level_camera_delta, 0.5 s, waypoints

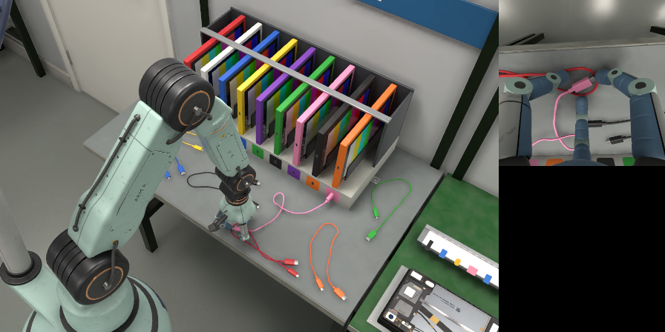R -37 1188 714, 1 100 1, -33 0 94, 39, tips 0 -27 146, 24 14 147, -24 14 147. Base. Camera 1205, -1 79 62, 100 1 0

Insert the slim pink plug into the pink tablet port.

R500500500500500500489t500506501i495497500m506497500 B500500500
